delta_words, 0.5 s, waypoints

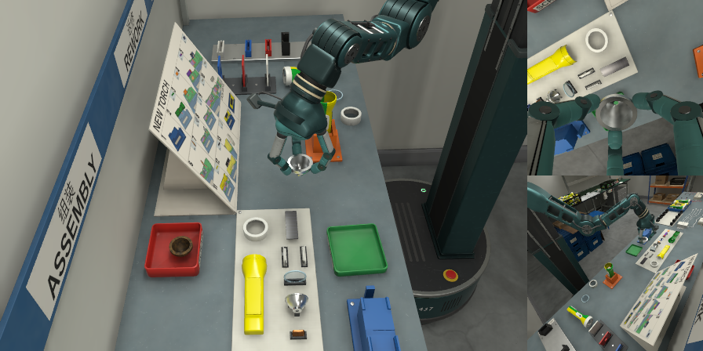R 47 665 683, 0 100 -1, 82 0 57, 45, tips 0 -29 152, 28 16 152, -27 16 152. Base. Camera 878, -2 72 70, 100 3 0

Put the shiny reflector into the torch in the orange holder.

R right 1 near 1 tipaway 0 close 15t500504499i494496498m507496498 B383517323
